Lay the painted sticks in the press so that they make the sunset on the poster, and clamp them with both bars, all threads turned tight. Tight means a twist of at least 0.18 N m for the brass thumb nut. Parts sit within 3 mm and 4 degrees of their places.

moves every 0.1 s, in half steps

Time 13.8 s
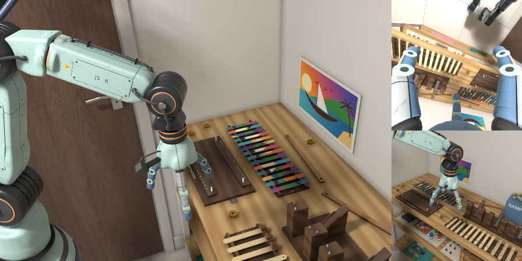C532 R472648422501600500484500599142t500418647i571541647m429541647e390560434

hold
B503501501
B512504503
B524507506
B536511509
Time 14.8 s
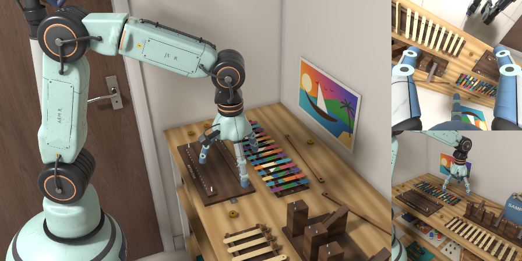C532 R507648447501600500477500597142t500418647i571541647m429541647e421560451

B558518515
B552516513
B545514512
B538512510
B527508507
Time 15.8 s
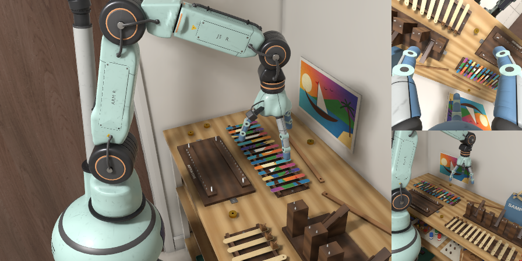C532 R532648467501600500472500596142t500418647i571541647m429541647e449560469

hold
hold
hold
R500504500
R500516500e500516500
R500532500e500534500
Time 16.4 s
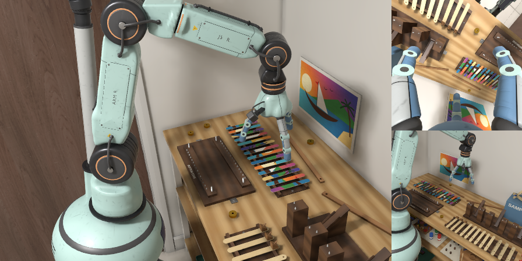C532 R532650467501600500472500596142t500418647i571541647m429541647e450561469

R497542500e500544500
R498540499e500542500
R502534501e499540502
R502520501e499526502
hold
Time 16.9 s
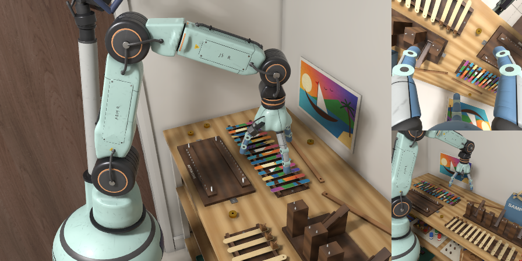C532 R532659467500600500472500596142t500418647i571541647m429541647e449571469

hold
hold
hold
R500500500
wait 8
R499502502t500501500i499500500m501500500
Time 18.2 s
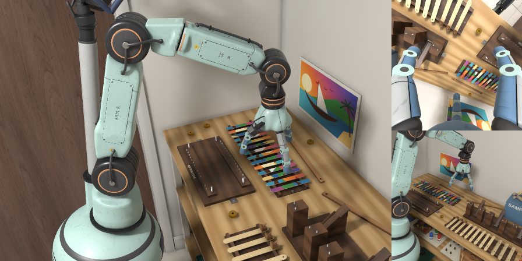C532 R532659467501600500472500596142t500418647i571541647m429541647e449571469

R489510517t500512500i490494500m510494500
R476518535
R464528553t500511499i491495499m509495499
R455536567t500507499i491495499m509495499
R452540572t500506500i490495500m510495500
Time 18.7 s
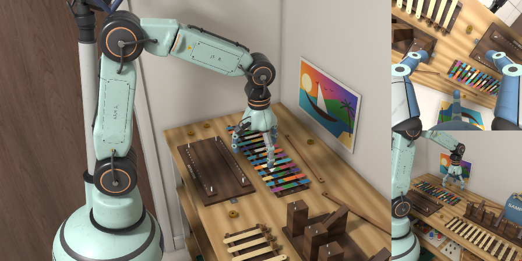C532 R525665478501600499472501596119t500432646i558534647m442534647e445570470

R450542573t500505500i490494500m510494500
R451542576502498501500t500506500i489494500m511494500
R449542577t500507500i490494500m510494500
R448542576t500508500i490494500m510494500
R449540575t500508500i490494496m510494496
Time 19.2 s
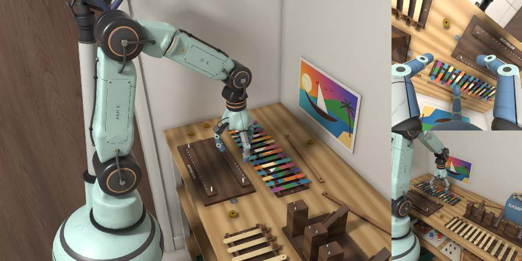C532 R510678501501600499471501596086t500444647i542524647m458524647e443569471

R451542576t500508500i490494493m510494493
R451542576t500509500i489494488m511494488
R451542576t500510499i489494489m511494489
R449542575502498501500t500512494i490494493m510494493
R449542575t500512490i491494497m509494497
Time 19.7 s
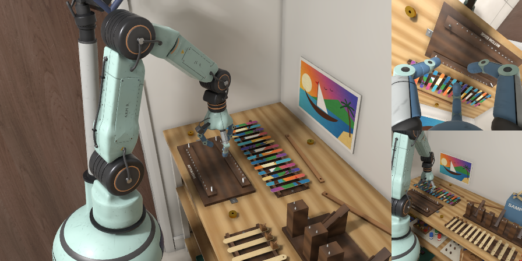C532 R496690522500600499471501596050t500459643i525515633m475515633e447571476

R453538570t500512488i495497499m505497499
R462532559t500511492i496498500m504498500
R473524542t500509495i498499500m502499500
R485514521t500507498
Rt500505500
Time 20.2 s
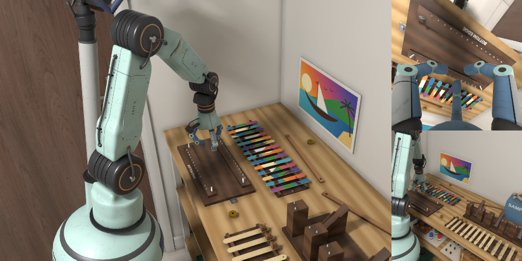C532 R488696534500600500471500596032t500474632i520512633m480512633e451573484

R500500500t500495502i497498498m503498498
Rt500502500i499500500m501500500
hold
Ri501501501m499501501
hold
Ri501500500m499500500
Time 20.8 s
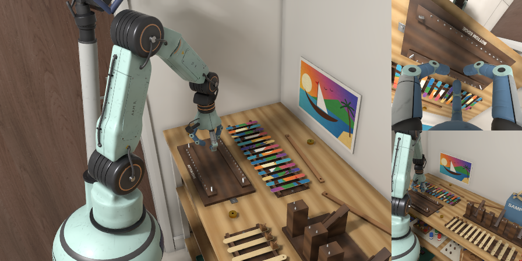C532 R488696534500600500471500596030t500477633i519512633m481512633e451573484

R502500501500502500500
R511504506500518500500
R520508514500538500500
R533512522498562499500
R544516528498582499500
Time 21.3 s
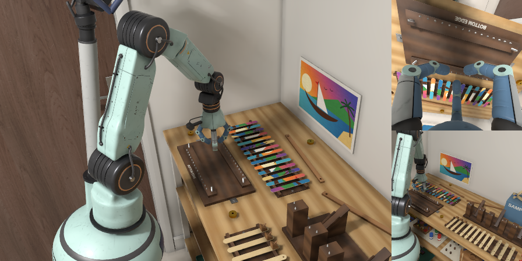C532 R494698538500600500507500600030t500477633i520511633m480511633e455575487

R549518532500592500500
R549518532500596500500
R550518531500598500500
R550518533501598498500
R550518533501596498500
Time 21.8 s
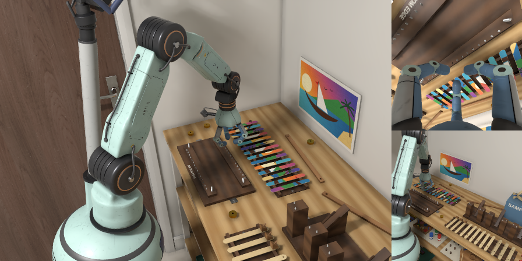C532 R508703547500600500583500556030t500477633i520511633m480511633e464583496

R550520533500596500500
R550520533500598500500
R550518533500600497500
R551518532500598497500
R551518532501596498500
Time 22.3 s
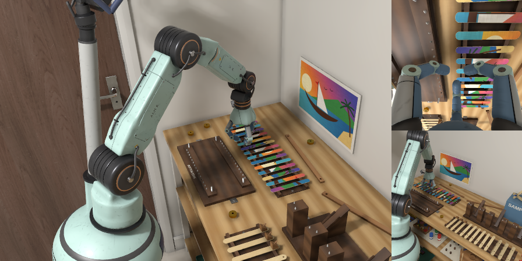C532 R522708556500600500595500467030t500477633i520511633m480511633e474593505

R549518532500596500500
R550520533500598500500
R549524532501596498500
R544528528501586498500
R529536518501558498500
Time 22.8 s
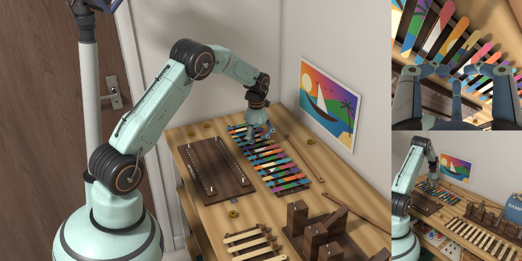C532 R535715564499600501538501407030t500477633i520511633m480511633e482605512

R514540509500528500500
R505526504500510500500
hold
hold
hold
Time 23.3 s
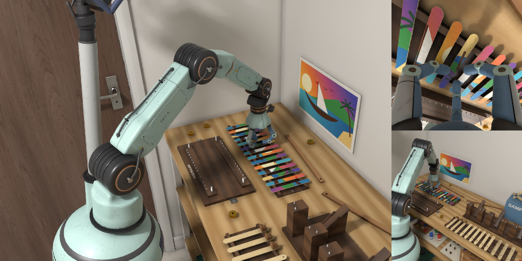C532 R536719565499600501530501405030t500477633i520511633m480511633e484609514

hold
R500510500
R500520500500500497500
R501522498
R500514500
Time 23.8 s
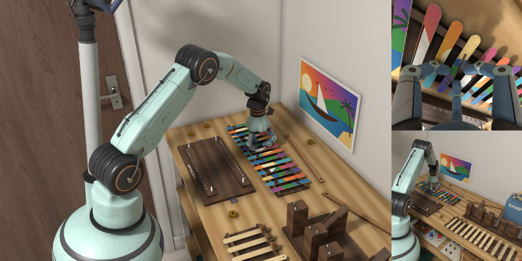C532 R536723564501600501531500405030t500477633i520511633m480511632e485610514

R500508500
Rt500505500i496498500m504498501
Rm503498501
Ri496498500m503498501
Rt500501500i496497500m504498500
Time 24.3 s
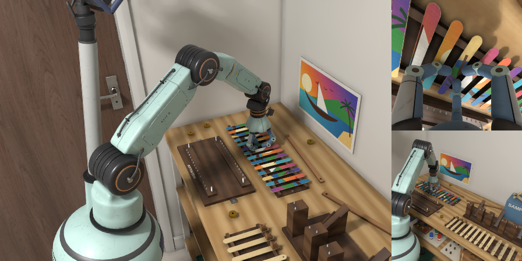C532 R536724565501600501531500405023t500481633i516510633m483510633e485611515

Rt500499500i496497500m504497500
Ri496497500m504497500
Rt500499500i495497500m504497500
Ri495497500m504497500
Ri495497500m504497500
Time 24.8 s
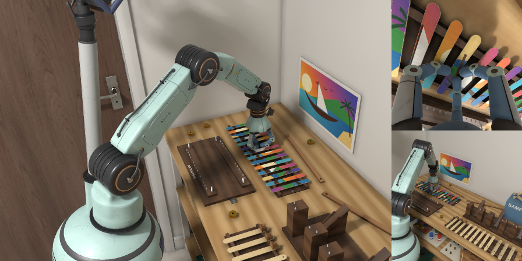C532 R536723564501600501531500405016t500479633i511508633m489507633e485611515

Ri495496500m505497500
Ri495496499m505497499
Ri495496499m505496499
Ri496496499m504496499
Rt500503499i499497499m501498499
Rt500505498i497496497m503497497
Rt500506497i496496495m504496495
Rm504496496
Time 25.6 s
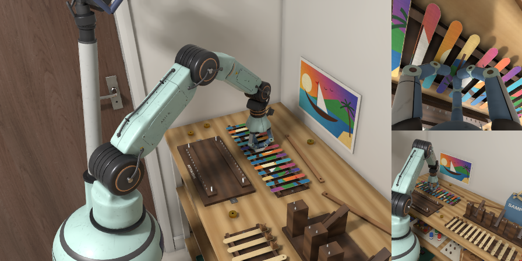C532 R536723565501600501531501405010t500479633i506506633m493506633e485611515

hold
hold
R500486500
R498464499500498500500
R492442488500480500500
R483436476500458500500
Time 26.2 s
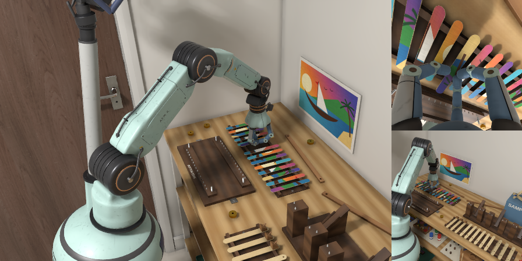C532 R535716563501600501537501407010t500479633i506506633m493505633e483606512

R472456462500434500500
R464484452499414502500
R461498447499404502500
R461500447500402500500
R459500446500402500500
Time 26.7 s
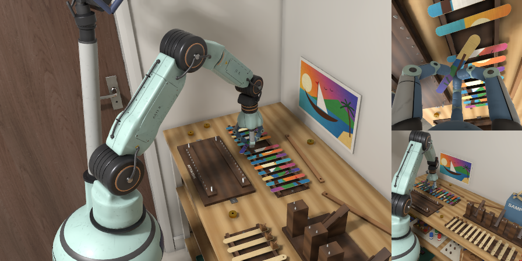C532 R526711551501600501592500460010t500478633i506506633m493505633e476594503

R460500444498402499500
R462500445498402499500
R459500446499402502500
R461500447499404502500
R461500447500404500500
